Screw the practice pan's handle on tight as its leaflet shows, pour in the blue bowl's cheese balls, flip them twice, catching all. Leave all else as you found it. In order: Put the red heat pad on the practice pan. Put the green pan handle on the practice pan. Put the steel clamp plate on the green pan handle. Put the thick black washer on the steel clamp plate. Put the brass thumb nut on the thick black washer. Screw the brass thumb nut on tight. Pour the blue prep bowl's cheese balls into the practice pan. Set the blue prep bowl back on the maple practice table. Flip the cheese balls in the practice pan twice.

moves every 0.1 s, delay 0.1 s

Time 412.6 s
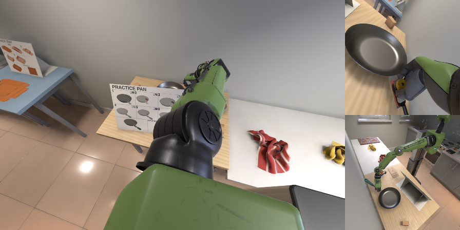C555 R531656426509599512418500558024t515528624i524567625m506567625r490540565e540571348 E426556

Rt503524491i499489496m499488495
Rt503525491i498487496m499486495r500500497
Rt503528490i498486496m500485494r500500497
Rt504531488i497484496m500483494
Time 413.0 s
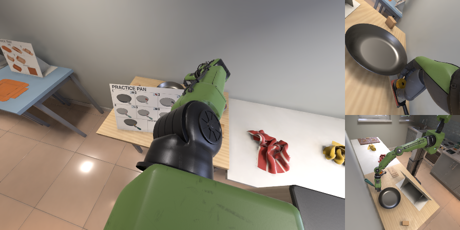C555 R531656426509599512418500558023t515528624i524567625m506566625r490540561e540571348 E426556

Rt504534486i497483495m500482493r500500497
R500499499500501500500
R500499500499504501500t505535485m499482492r500501497
R500500500497509503500
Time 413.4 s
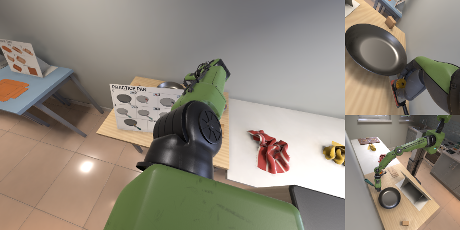C555 R531657426508599511421500561023t514528624i524566625m506566625r490541558e540571348 E426556

R501499501495513504500
R501499501494516505500r500501499
R501500502494517506500
R501500502494517507500
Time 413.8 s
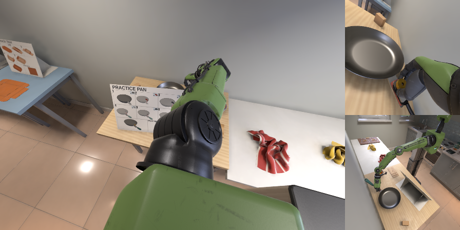C555 R531657426503600503434500575023t514528624i524566625m506566625r490542557e541570348 E426556

R502500501494517507500
R502500501494517508500
R502499501495515508500
R502500501497512507500t509535485r500501499
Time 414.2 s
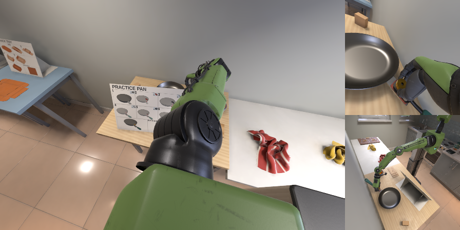C555 R532656426491599495452500588023t512528624i524566625m506566625r490542556e541570348 E426556

R501500501498507504500
hold
R500499500500501500500
hold
Rt508528490i498487496m499486495
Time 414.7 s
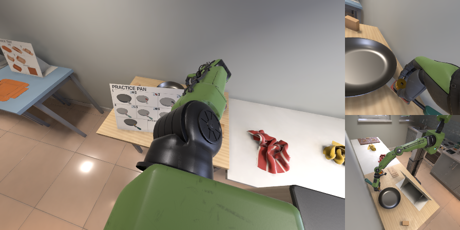C555 R532656426487599494458500591023t512528624i524566625m507566625r490543556e541571347 E426556

Rt503510498i499496499m500495499
Rt500499500i500501500m500501500
Rt500498500i500502500m500502500
Rt500498500i500503500m500503500
Rt500497500i500504500m500504500
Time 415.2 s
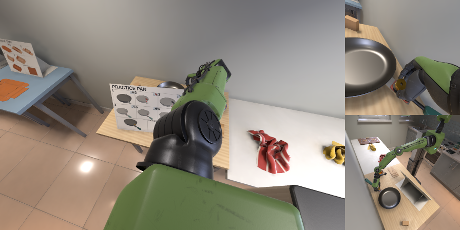C555 R532656426487599494458500591028t512525624i524568625m507568625r490543556e541571347 E426556

Rt502491500i500509500m500508500r500498504
Rt502492500i500506500r500499505
Rt502495500r500499505
Rt501499500r500499506
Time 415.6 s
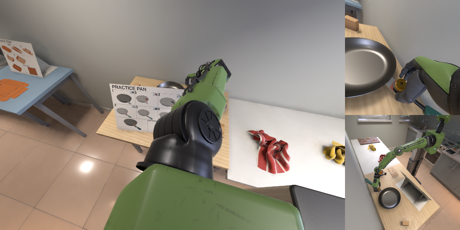C555 R532656426487599494458500591043t514517624i524575625m507576625r490542560e541571347 E426556

Rr500499505
Rt501501500r500499504
R499500499501499499500
R499500499503492495500
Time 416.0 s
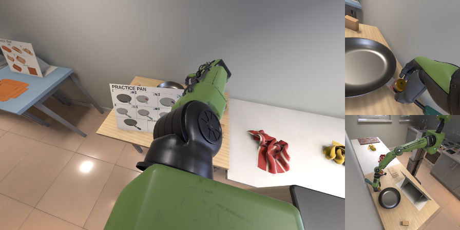C555 R532656426488599494458500591043t515518624i524575625m507576625r490540565e541571347 E426556

R498500498505484491500r500500501
R497499498507476489500
R497499498509472488500
R498500498509473490500
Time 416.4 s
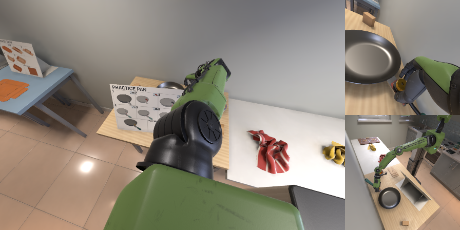C555 R531657426505600505429500570043t515518624i524575625m507576625r490540566e541570348 E426556

R499500498508478493500
R500500499505487496500
hold
hold
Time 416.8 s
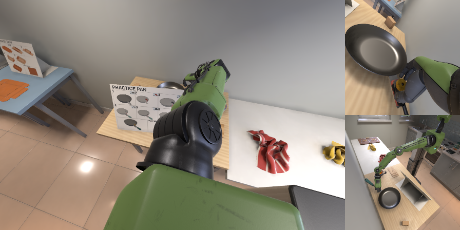C555 R531657426509599512419500558043t515518624i524575625m507576625r490540566e541571348 E426556

hold
R500498500t500505500i500495500m500495500
R500497500
Rt500505500i500495500m500495500
Rt500504500i500495500m500495500
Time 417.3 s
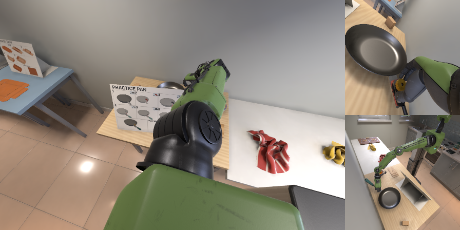C555 R531656426508599512418500558035t515522624i524571625m507572625r490540566e540571348 E426556

R500500500500500500500t500504500i500495500m500495500
Rt500504500i500495500m500495500
R500500500498504501500t500505500i500499500m500494500
R500500500496509503500t500507499i499496499m499497499
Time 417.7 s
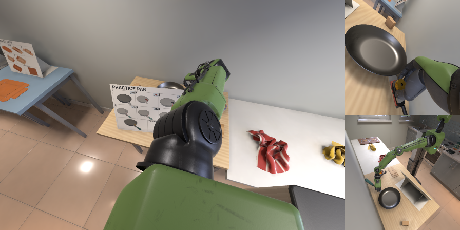C555 R531656426508599512419500558027t515525625i524567626m507567626r490540566e540571348 E426556

R501500501495513504500t502521494i498489497m499490496r500500497
R501500501494516505500t504534486i497483494m499484492
R501500501494517506500t505536484i497482493m499482491r500500497
R502499502494517507500t506537484i497480493m499481492r500500497
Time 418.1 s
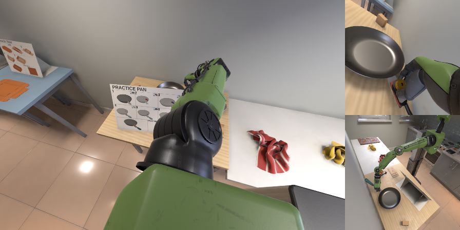C555 R531656426502600502434500575023t512528624i524565625m506566625r490541563e540570348 E426556

R502499502495517508500t508536484r500500497
R502499502495517508500r500500497
R502499501495515508500t512536484r500500497
R503499501496512507500
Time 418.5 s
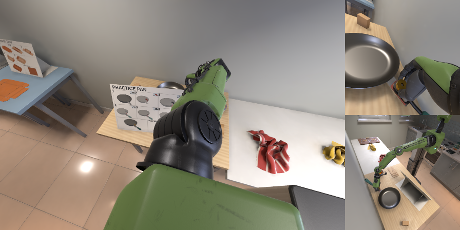C555 R531656426491599495453500588021t509528624i524564625m505566625r490541560e541571348 E426556

R502499501498507504500r500501497
hold
hold
Rt511528490i497485495m500485494r500501499
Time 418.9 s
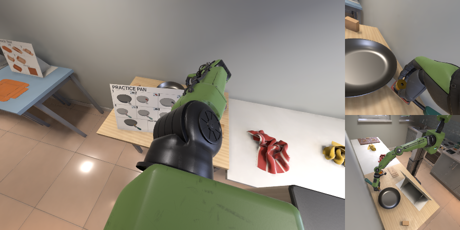C555 R532656426487599494458500591022t510528624i524565625m505566625r490542556e541571347 E426556

Rt504510498i499495499m500495499r500500501
Rt500499500i500501500m500501500
Rt500498500i500502500m500502500
Rt500497500i500503500m500503500
R500500500t501497500i500504500m500504500
Rt503495500i499506500m501505500r500499504
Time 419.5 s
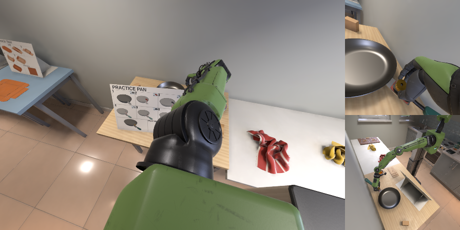C555 R532656426487599494458500591028t509525624i525568626m505569625r490542558e541571347 E426556

Rt504497500i499504500m501502500r500499505
Rt504498501m501501500r500499506
Rr500500504
Rt502500500r500500503
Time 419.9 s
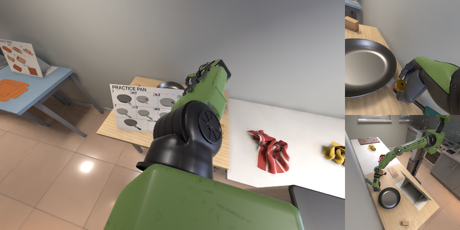C555 R532656426487599494458500591036t513521624i524572626m506572625r490540563e541571347 E426556

hold
Rt501501500r500500501
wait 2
R500500498499499500500
R500500496499498501500
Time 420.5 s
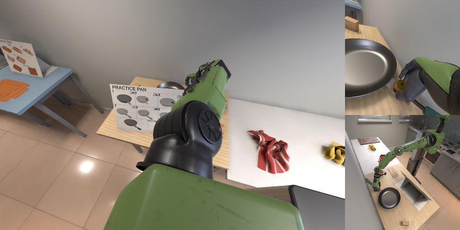C555 R532656426487599493457501590035t515522625i524572626m506572625r490540566e541571347 E426556

R501500495499496501500
R501500493499495501500
R501500492498494501500
R501500490498493501500
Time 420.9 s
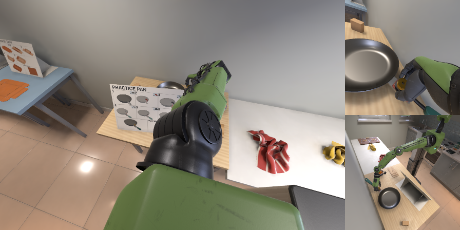C555 R532656424486599491452501588036t515522625i524572626m506574626r490540566e542572347 E426556

R501500490498493501500
R500500490498493501500m501497500
R500499490498493501500m501497499
R500499491499493502500
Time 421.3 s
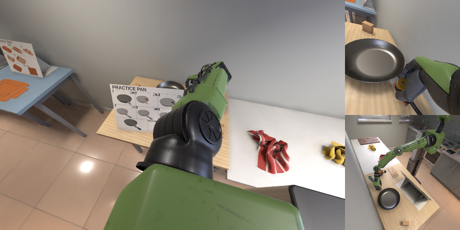C555 R532656420486598487443503582036t515522625i524572626m507573626r490540566e542573346 E426556

R500500491499494502500m500497499
R500500492499494501500
R500499493499495501500
R500499494499496501500
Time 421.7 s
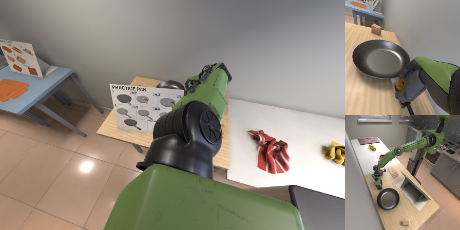C555 R532656416485598485436502577035t515522625i524572626m507572625r490540566e543574346 E426556

hold
hold
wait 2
Rt500493500i500506500m500506500
Rm500507500
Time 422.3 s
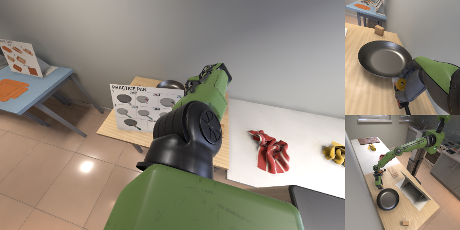C555 R532656416485598484435502576035t515522625i524572626m507572625r490540566e543574346 E426556

Rm500507500
Rm500503500
hold
hold
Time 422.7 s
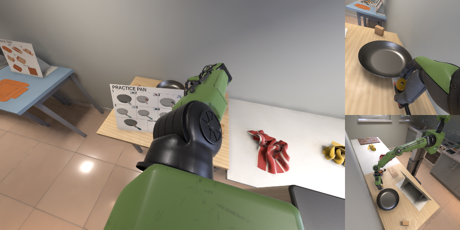C555 R532656416485598484435502576048t515515625i524578626m507579625r490540566e543574346 E426556

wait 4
R500497500
R500492500498499500500
R499484501497498501500
R498478501495497502500
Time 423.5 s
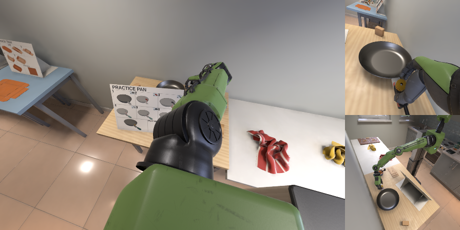C555 R532653416485597482434504575048t515515625i524578626m507579625r490540566e542572346 E426556

R489474502494497503500
R474474503494498505500
R461476505495498506500
R454482505495498507500
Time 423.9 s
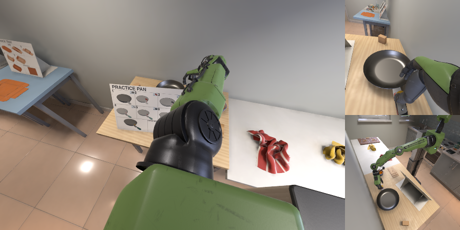C555 R523643417479594474431505573048t515515625i524578626m507579625r490540566e538568350 E426556

R452486505496499507500
R452488505497499507500
R452488504499500506500
R452488503499500506500
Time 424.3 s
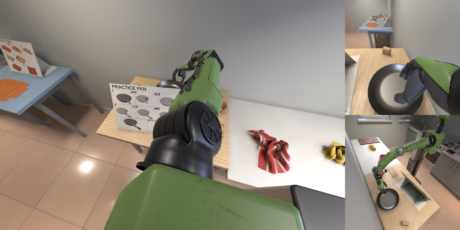C555 R503637419471591469430502571048t515515625i524578626m507579625r490540566e532564352 E426556

R452487503500501506500
R452488503500501506500
R452487503500501506500
R452488502501501506500
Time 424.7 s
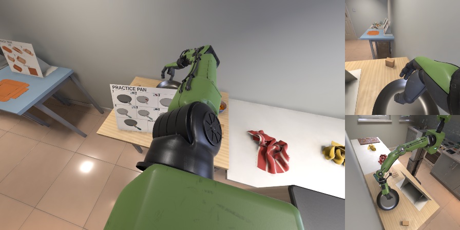C555 R480630420463587469431496572048t515515625i524578626m507579625r490540566e528560355 E426556

R456487501501502506500
R464488500501502505500
R477492499501502503500
R489496500
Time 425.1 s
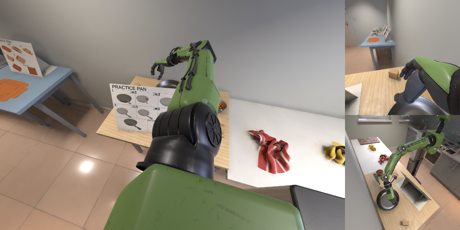C555 R466626420457585471433491574048t515515625i524578626m507579625r490540566e525558356 E426556

hold
hold
hold
B499500497
B495500486
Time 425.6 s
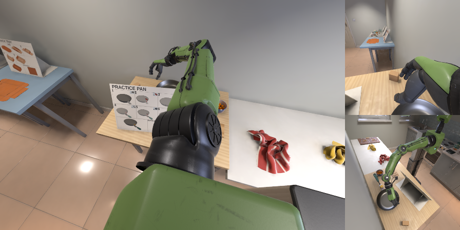C555 R466626420457585471433491574048t515515625i524578626m507579625r490540566e525558356 E426556

R501500499 B489500471
R504500499 B484501456
R506499500 B479501444
B475501434
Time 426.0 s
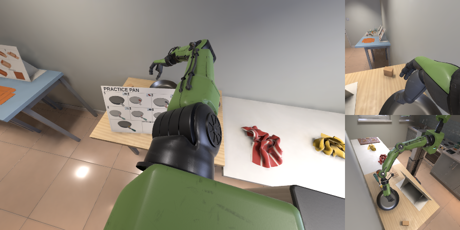C555 R467626420457586471433491574048t515515625i524578626m507579625r490540566e530558355 E426556

R502499499 B473502429
B473502426
B473502427
B474502433
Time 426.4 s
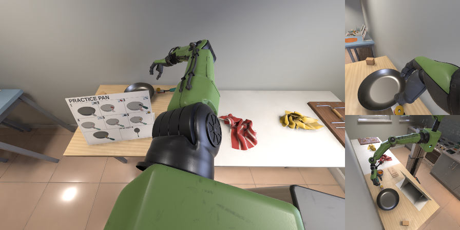C555 R467626421457585471433491574048t515515625i524578626m507579625r490540566e525558356 E426556

B477501439
B482501450
B487501462
R496500499 B492500477
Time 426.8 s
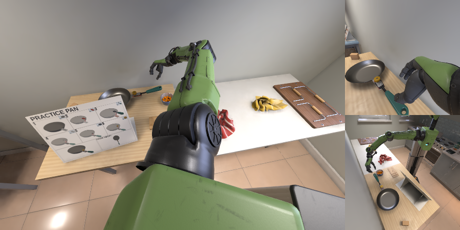C555 R467626421457585471433491574048t515515625i524578626m507579625r490540566e524558356 E426556

B496500488
R496500499 B496500482
R498500500 B494501465
R503499500 B491501450
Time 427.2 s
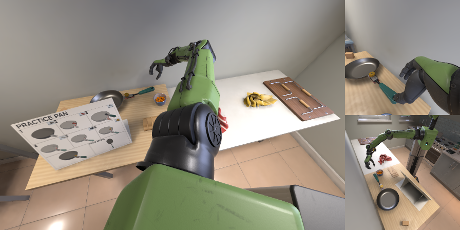C555 R467626420457586471433492574048t515515625i524578626m507579625r490540566e526558356 E426556

R506499500 B489501445
B489501450
B492501464
R496499499 B497500483
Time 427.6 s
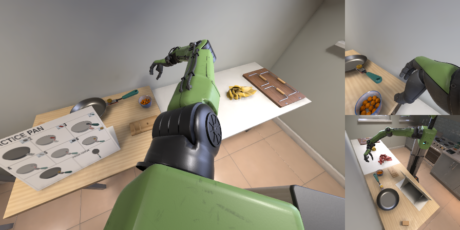C555 R466626420457585471433491574048t515515625i524578626m507579625r490540566e525558355 E426556

R494500499
hold
hold
hold
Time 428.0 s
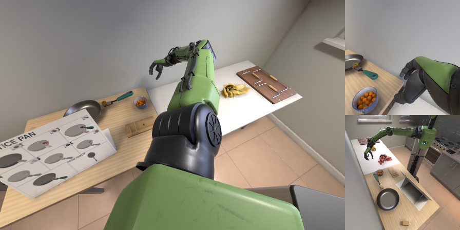C555 R466626420457586471433491574048t515515625i524578626m507579625r490540566e525558356 E426556

hold
hold
hold
hold
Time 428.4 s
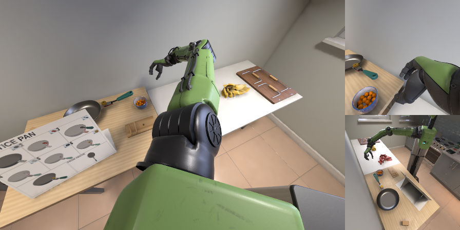C555 R466626420457585471433491574048t515515625i524578626m507579625r490540566e525558356 E426556

R500503500e500504500
R501510499e500510500
R500517500e500517500
R499523500e500522500
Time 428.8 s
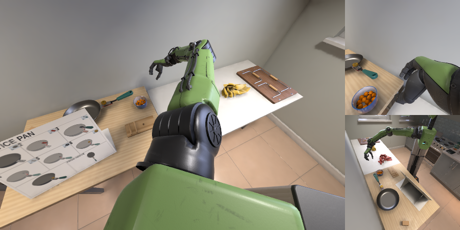C555 R466627420457585471433491574048t515515625i524578626m507579625r490540566e525559356 E426556

R499528501e501525500
R500529500e502526499
R500527500e501525499
R500523500e500523500
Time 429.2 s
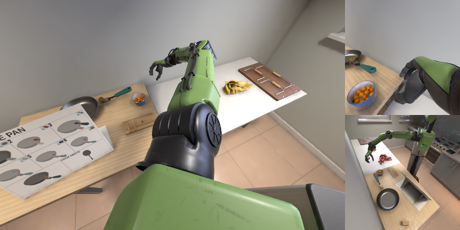C555 R466628420457586472434491574048t515515625i524578626m507579625r490540566e525560356 E426556

R499522501e500523500
R499523501e500523500
R500524501e500523500
R500524501e500524500
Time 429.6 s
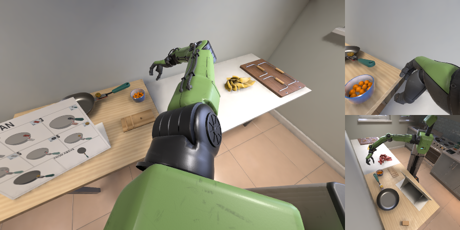C555 R466628420457586472434491574048t515515625i524578626m507579625r490540566e525558356 E426556

R500523501e500523500
R500519500e499521500
R500512500e498515501
Re499507500
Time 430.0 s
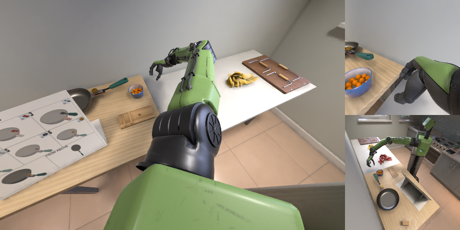C555 R466626420457585471433491574048t515515625i524578626m507579625r490540566e525558356 E426556

hold
hold
hold
hold
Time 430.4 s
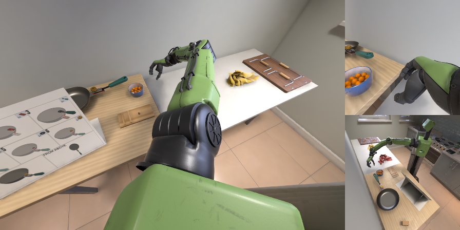C555 R466626420457585471433491574048t515515625i524578626m507579625r490540566e525558356 E426556

E503498
R500500500 E521488
E551472
E581455
E599446
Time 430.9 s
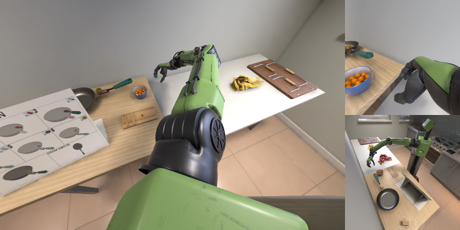C552 R487628422454585476442491581048t515515625i524578626m507579625r490540566e538559351 E432552

E594448
E568463
hold
hold
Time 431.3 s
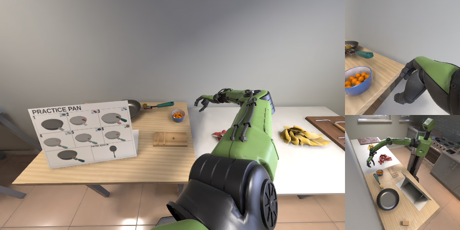C540 R556632411448586494474491596048t515515625i524578626m507579625r490540566e579563327 E453541

hold
hold
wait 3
Rt500497500i500505499m500501500
Rt500483500i500520497m500512499r499500509
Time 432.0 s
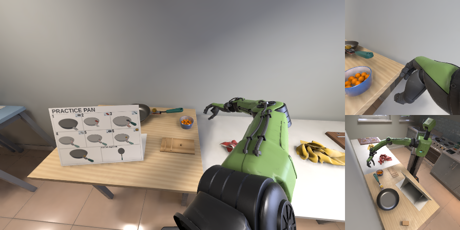C539 R562632409448586496477491597048t515515625i524578626m507579625r490540566e582564324 E454540

Rt498466495i499535492m499526496r498514535
Rt499458486i498542484m498542487r496556548
Rt499466483i497529486m498539484r498585530
Rt500480487i498518489m498525488r500571507
